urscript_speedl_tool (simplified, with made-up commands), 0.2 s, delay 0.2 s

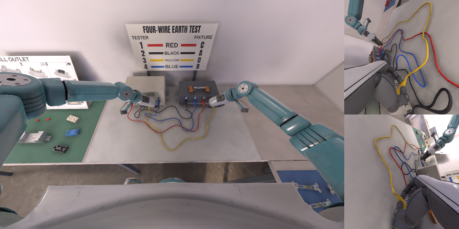R 248 553 431, 11 93 36, -99 12 0, 2, tips 18 34 106, 19 57 108, 7 45 63. L -136 553 428, -12 91 39, -99 -12 -3, 2, tips 18 -34 106, 19 -57 107, 6 -45 63. Base. Head -1 56. Camera 589, 0 83 56, 100 0 0

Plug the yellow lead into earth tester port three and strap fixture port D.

right: speedl(in_tool([-0.016, 0.005, 0.004, 0.00, 0.00, 0.00]), a=5)
right: rq_move(255)
right: set_thumb([0.000, 0.000, 0.000])
right: set_index([0.000, 0.000, 0.000])
right: set_middle([0.000, 0.000, 0.000])
left: speedl(in_tool([-0.011, -0.003, 0.005, 0.00, 0.00, 0.00]), a=5)
left: rq_move(255)
left: set_thumb([0.000, 0.000, 0.000])
left: set_index([0.000, 0.000, 0.000])
left: set_middle([0.000, 0.000, 0.000])
set_base([0.000, 0.000, 0.00])
set_head([0.00, 0.00])
